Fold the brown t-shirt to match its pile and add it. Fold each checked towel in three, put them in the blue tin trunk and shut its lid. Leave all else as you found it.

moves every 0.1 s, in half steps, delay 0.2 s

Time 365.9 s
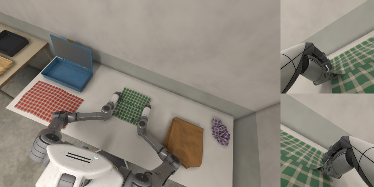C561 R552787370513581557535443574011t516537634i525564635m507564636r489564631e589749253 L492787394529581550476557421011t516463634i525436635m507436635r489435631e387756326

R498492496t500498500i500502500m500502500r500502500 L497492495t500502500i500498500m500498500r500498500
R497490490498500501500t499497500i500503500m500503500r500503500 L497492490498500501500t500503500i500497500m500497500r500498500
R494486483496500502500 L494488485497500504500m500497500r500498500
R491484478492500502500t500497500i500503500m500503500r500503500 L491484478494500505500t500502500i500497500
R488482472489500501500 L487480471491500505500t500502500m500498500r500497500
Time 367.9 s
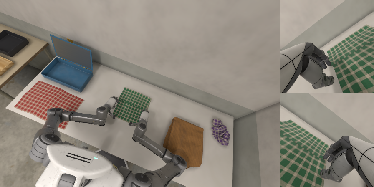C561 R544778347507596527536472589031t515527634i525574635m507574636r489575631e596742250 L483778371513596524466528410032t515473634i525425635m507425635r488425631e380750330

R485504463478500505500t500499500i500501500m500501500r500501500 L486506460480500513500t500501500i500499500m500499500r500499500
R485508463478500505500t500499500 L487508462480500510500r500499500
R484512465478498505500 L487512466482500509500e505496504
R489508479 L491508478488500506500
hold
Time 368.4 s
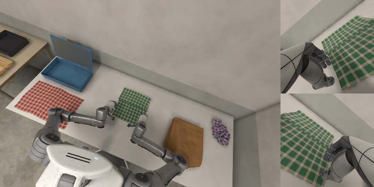C561 R540780336502600507536492593034t515526634i525576635m507576636r489577631e597740252 L479780360504600507464508407034t514474634i525424635m507424635r488424631e381750330

hold
hold
R509508495498502501500 L509508495
R517516494 L519516493498500501500
R520520492498500501500 L520520492
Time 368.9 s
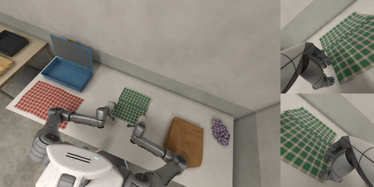C561 R539781335501600504536496593034t514526634i525576635m507576636r489577631e597740252 L478781358501600503464504407035t514474634i525424635m507424635r488423631e381749331

R517518494 L519516493
R511516494 L512516494500500500500
R506514495 L507514496
R503512496e504496500 L503512496
R501510497e502496504 L499512498
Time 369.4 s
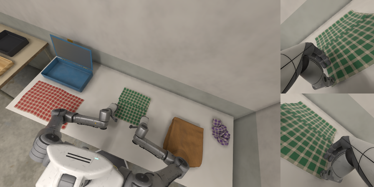C561 R543786333501600502536498593034t514526634i525576635m507576636r489577631e599740248 L483786356501600502464502407035t514474634i525424635m507424635r488423631e386752330

R500508500498500501500e498502501 L499510498
R497508499e497504499 L499508498
R497508499500500500500 L499508498
R499506498 L499506498
hold
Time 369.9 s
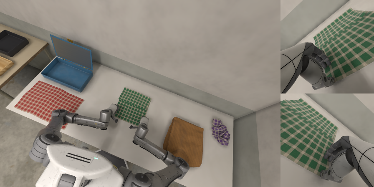C561 R543789333500600501536499593034t514526634i525576635m507576636r489577631e599740247 L483789356501600502464502407035t514474634i525424635m507424635r488423631e386753328

hold
R501500502t500501500i500499500m500498500r500498500 L499500503t500499500i500501500m500502500r500502500
Rt500504499i500498499r500495500 L500500504t500496500i500502500r500504500
R502500504t501511498i499494499m499496499r500494500 L500500504500500500500t501489498i499506499m500503499r500505500
R500500504t502518495i499491498m499495498 L502500504t502481495i499510498m500505498r500505500
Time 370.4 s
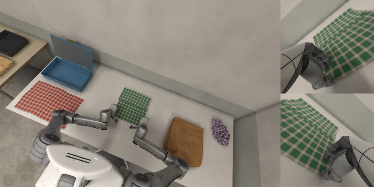C561 R544790333501600501536498593034t515526634i525576635m507575636r489576631e598740247 L483790357501600502464502407034t514474634i525424635m507425635r488424631e386754328

R500498504t501518495i499491498m500495498 Lt501481494i499510497m500506498r500504500
R501498502t500512497i500493499m500496499r500498500 L501498502t500487496i499507498m500505499r500503500
R501498502t499506499i500495500m500497500r500497500 L499498503t499494499i500504500m500504500r500503500
Rt499504500i500496500m500497500r500496500 Lt499497500i500503500
R498498501t499504499i500496499m500496500r500496500 L500498500t499497500i500503500m500503500r500503500
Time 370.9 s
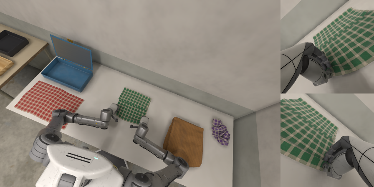C561 R544790334501600501536499593004t518546629i524564633m506569633r489570631e598740248 L484790358501600502464502407003t518453629i524436632m507432633r488431631e387753329

R499498503t499505499i500496499m500496500r500496500 L501498502t499496499i500504499m500504500r500504500
Rt499505499i499495499m500496500r500496500 Lt499495499i500505499
R500498500t499506498m500497499 Lt499495499i499506499m500503500r500503500
Rt499506498i499493498m500497499r500497500 L500500500t499494498m500503499r500502500
Rt500507498m500497500 Lt500493498i499507498r500503500
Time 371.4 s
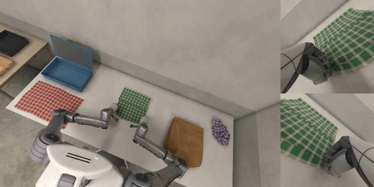C561 R544790335501600501536498593000t518548630i524563634m506563634r489563631e598740248 L484790358501600502464502407000t518452630i525437634m507437634r488436631e387753329

R500498500t500507498i500493498m500498500r500498500 Lt500492497i499508497m500503499r500503500
Rt500508497i499492498m500498500r500498500 Lt500492497
Rt500508497m500498500r500498500 Lt500492497
Rt500508496i499491497m500497499r500498500 L498498501t500492497
Rt500509496i499491497 Lt500492497
Rt500510496r500499500 Lt500492497m499502500r500501500
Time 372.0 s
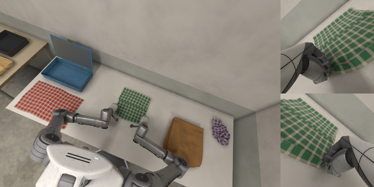C561 R544790335501600501536498593000t518548631i524562635m506560634r489560631e598740248 L484790359501600502464502407000t518452631i524437634m507439633r488440632e387753329

Rt500510497i499491497 Lt500492497
Rt500510497 Lt500492497i499509498
Rt500510496m500497499r500499500 Lt500491497i499509497m500502499
R500500500t500510496i498490496 Lt500491497m500503499
Rt500510496r500499500 Lt500490496i499510497r500501500
Rt500510496 Lt500490496
Rt500510496 Lt500490496
R500496500t500510496 L500496500t500490496m500503499r500501500
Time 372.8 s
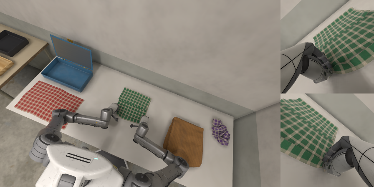C561 R545790336501600501536498593000t518549631i524562635m506560634r489557631e598740248 L484790359501600502464502407000t518452631i524437635m506440634r488441632e387753329

R501490502t500510496 L501490502t500489496i499510496
R500486504t500510496 L502486504t500489496
R500482504t500510496 L503484505t500489496m500503499r500501500
R501482506t500510496 L501482506t500489496m500504499
R502482508t500510496 L502480508t500489495i498511496e506486517
R503482510t500510496 L503482510498500501500t500489495
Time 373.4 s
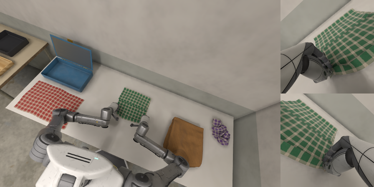C561 R545788337501600501536498593000t518549631i524562635m506560634r489557631e599739249 L485788360501600502464502407000t518452632i525438635m506440634r489443632e388752330

R504480512t500510496 L504482512t500489495r500501500
R504480512498500501500t500510496 L506480511t500488495
R505480513t500510496 L506480512498500501500t500488495
R506484511498500501500t500510496 L504484512t500488495
Rt500510496 Lt500488495
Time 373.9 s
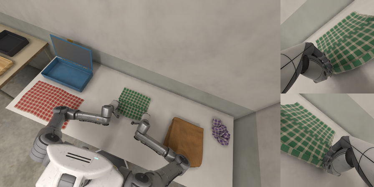C561 R546783340500600501536499593000t518549631i524562635m506560634r489557631e600737252 L486783363500600501464501407000t518452632i525438635m506441634r489444632e389750334

Rt500510496 Lt500488495
Rt500510496m500496499 Lt500488495
Rt500510496 Lt500488495
R498496501t500510496 L500496500t500488495
R503486510t500510496r500499500e504486516 L503486510t500488495
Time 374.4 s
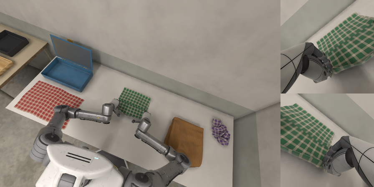C561 R547781341500600500536500593000t518549631i524562635m507560634r489557631e600736253 L487781364500600500464500407000t518452632i525438635m506441634r489444632e390749335

R507474519498500501500t500510496i499489497 L506474520498500501500t500488495
R508466525496500502500t500510496 L507468526t500488495
R509466527t500511495i499489496 L509466527496500502500t500488495
R508468528497500499500t501512495m500496498 L509468527t500488495
R508470529496500500500t501512495i498489496r500499500 L508470529497500499500t500488495
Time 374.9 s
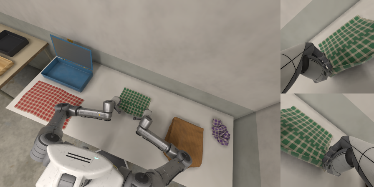C561 R548776346499600499536502593000t518548632i525561635m507559634r489556631e601732257 L488776369499600499464499407000t518452632i525438635m506441634r489444631e392746338

R509472531t500512495 L508472532496500500500t500488495
R510470533496500502500t500512495 L509470534496500502500t500488495
R511470535496500502500t501512495 L511470535496500502500t500488495e519470528
R512472537496500502500t501512495 L512472537496500502500t500488495
R513478538496500502500t501512495 L510478537496500502500t500488495
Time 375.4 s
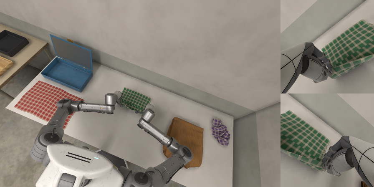C561 R551770353498600495536505593000t518548632i525561635m507559634r489555631e601727264 L490770376498600495464495407000t518452632i525438635m506441634r489444631e397741344

R510484537496500502500t501512495 L510484537496500502500t500488495
R510494537496500502500t501512495e491484531 L510494537t500488495
R510504537496500502500t501512495e490488528 L512504537496500500500t500488495
R512512537t501512495 L512512537496500500500t500488495
R511518535498500501500t501512495 L511518535496500502500t500488495
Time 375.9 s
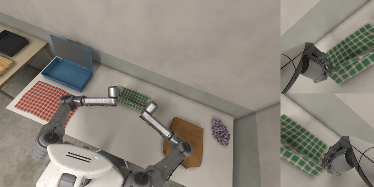C561 R554765365496599491536510593000t518548632i525561635m507559634r489555631e600722272 L494766388496600491464490407000t518452632i525438635m506441634r489444632e401735350

R511520535496500500500t501512495 L509522536498500501500t500488495
R511522535496500500500t501512495 L509522536498500501500t500488495
R509524536496500502500t501512495 L511524535496500502500t500488495
R511526535t501512495 L511526535t500488495
R511530535498500501500t501512495 L511528535497500499500t500488495
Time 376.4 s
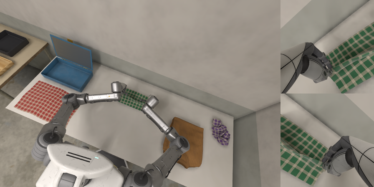C561 R558771374495599486536515592000t518548632i525561635m507559634r489555631e596721279 L497771398494599487464486408000t518452632i525438635m506441634r489444632e407733351

R510532533t501512495 L510532533497500499500t500488495
R508530529498500501500t501512495 L508530529t500488495
R508526525t501512495 L507528526t500488495
R506522520t501512495 L506522520500500500500t500488495
R506518515t501512495 L506518515t500488495
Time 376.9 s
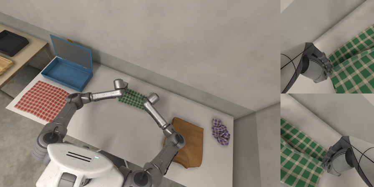C561 R561780383494598483535518592000t518548632i525561635m507559634r489555631e590723285 L500780407494599484464483408000t518452632i525438635m506441634r489444632e413733352

R505516513t501512495 L505516513t500488495
R505516513t501512495 L505516513t500488495
R505514509t501512495 L503514510t500488495
R503510505t501512495 L503510505t500488495
R501506502t501512495 L501504502t500488495
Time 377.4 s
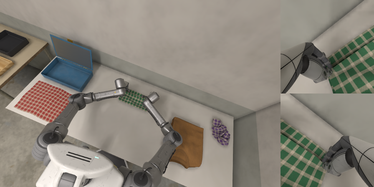C561 R562785388494598484535518592000t518548632i525561635m507559634r489555631e586725288 L502785411494598483464482408000t518452632i525438635m506441634r489444632e417733352

Rt501512495 Lt500488495
Rt501512495 Lt500488495
Rt501512495 Lt500488495
Rt501512495 Lt500488495
Rt501512495 Lt500488495
Rt500510496i498490496m499496499r500501500 Lt500492497i499509497m500503499
Rt500503499i499494498m499498500r500503500 Lt500495498i499507498m500502499
R499496498t498493502i500500499m500503501r500507500 Lt500496499m500501499r500499500
R500496500502500499500t498490503i500502500m500504501r500507500 L500498500502500499500t499501500i499504499m500499500r500497500
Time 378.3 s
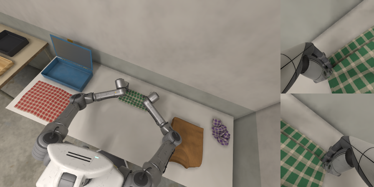C561 R563787389494598484535517592000t518548632i525561635m506559635r489556631e585725288 L502786412494598484464483408000t518452632i525438635m506441635r489444632e419733352

Rt498489502i500503500m501506500r500506500 Lt498509502i500499500m500495501r500492500
R497498499502500499500i500504501m500504500r500504500 L499496498502500499500t498511502i500497500m500495501r500492500
R497496499502500499500 L499496498t498510502r500494500
R500496500502500499500t499497500i500503500m500503500r500504500 L500496500504500498500t499507501i500495500m500496500r500495500
R502496499504500498500i500503500 L500496500t499503500i500497500r500497500
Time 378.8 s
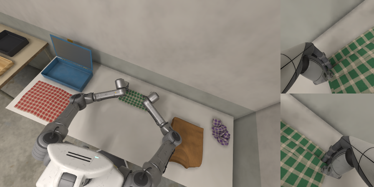C561 R563786389494599485536516592012t516536634i525564636m507565635r489565631e585725288 L502786413494599485464484408008t517461634i525437635m506436635r489436631e418733351

R500496500t499496500i500505500m500505500r500505500 L500496500503500501500t499504500i500495500m500495500r500495500
R500496500502500499500t500498500i500502500m500502500r500502500e500494504 L500496500503500501500t500502500i500498500m500498500r500498500
R500496500502500499500t499495500i500505500m500505500r500504500 L500496500504500498500t499504500i500496500m500495500r500495500e502494504
R500494500504500500500t500498500i500502500m500502500r500502500 L497496499t500502500i500498500m500498500r500498500
R497494499504500500500t499495500i500505500m500505500r500505500 L498494501504500498500t499505500i500495500m500495500r500495500
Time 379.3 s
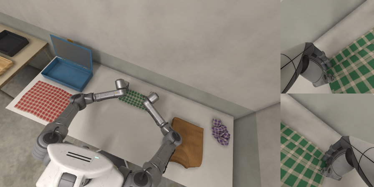C561 R563786390495599487536514592021t516533634i525569636m507569635r489570631e586725288 L503786413495599487464486408020t516467634i525431635m506431635r488431631e418734351

R499496498504500498500t500498500i500502500m500502500r500502500 L500494500504500498500t500502500i500498500m500498500r500498500
R500494500504500498500t499495500i500504500m500504500r500504500 L502494499504500498500t499505500i500495500m500495500r500495500
R500494500504500498500t500498500i500502500m500501500r500502500 L500494500504500498500t500502500i500498500m500498500r500498500
R500494500504500498500t499495500i500505500m500505500r500505500 L500494500504500498500t499505500i500495500m500495500r500496500
R500494500504500498500t500498500i500502500m500502500r500502500 L500494500504500498500t500502500i500498500m500499500r500499500
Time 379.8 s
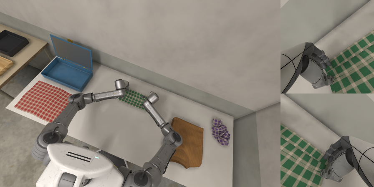C561 R563785390496599490536510593032t515527634i525574636m507575635r489575631e587725287 L503785414496599490464490407031t515473634i525426635m506425635r488425631e417733352

R501494502504500498500t499495500i500504500m500505500r500504500 L500494500504500498500t499505500i500496500m500496500r500496500
R501494502504500498500t500498500i500501500m500501500r500501500 L500494500504500500500t500502500i500498500m500498500r500498500
R500494500504500500500t499495500i500504500m500504500r500504500 L498492501506500499500t499505500i500495500m500495500r500495500
R499494498504500500500t499494500i500507500m500507500r500507500 L500494500t499507500i500493500m500493500r500493500
R499496498t499494500
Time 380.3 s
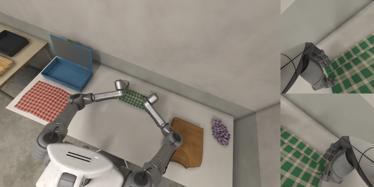C561 R564784391498600494536507593041t514522634i525579636m507579635r489579631e587725287 L503784415497600494464493407040t514477634i525421635m506421635r488421632e416734351

Rm500504500
hold
hold
R492488488504500498500t500501500i500499500m500499500r500499500 L500486487504500498500t500499500i500501500m500501500r500501500
R483478480505500497500t500502500i500498500m500498500r500498500 L498478474505500497500t500498500i500502500m500502500r500502500
R480476470505500497500t500505500m500499500 L493478465505500497500
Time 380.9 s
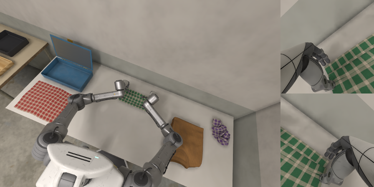C561 R564784392498600495536505593054t513516634i525586636m507586635r489586631e587726286 L503784415498600495464495407053t513484634i525414635m506414635r488414632e416734351

R480482465507500496500t501509499i500496500m500498500r500498500 L489482461507500496500
R480490456510500497500t500501500i500499500m500499500r500499500 L484488452510500497500t500499500m500501500
R477494447510500497500i500499500r500499500 L480496445510500497500t500499500i500501500m500501500r500501500
R477496442510500497500m500499500e516518460 L477498442510500497500t500495499i500502500
R478498444509500495500e515516463 L478498444509500495500t500499500i500501500e463522481
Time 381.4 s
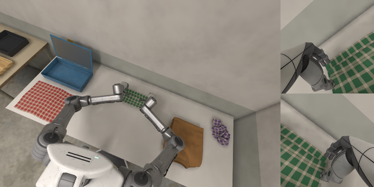C561 R559779384501600502536498593044t514523634i525582636m507584635r489584631e591728279 L502779406501600502464502407050t513482634i525416635m506416635r488416632e409738348

R480502452507500496500 L481502451507500496500e471518483
R483508459505500497500 L484508461505500497500
R488514468504500498500 L488514468504500500500
R490518476502500499500 L492516475
R493512486 L494512485502500499500
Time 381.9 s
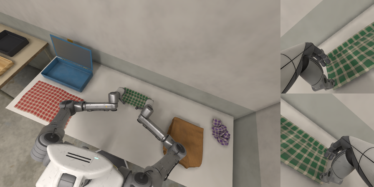C561 R554779371504599510536489593047t513519634i525582636m507583635r489584631e594734269 L497780393504599510464511407047t513481634i525418635m506417635r488417632e400744342

hold
R499498498
hold
hold
hold
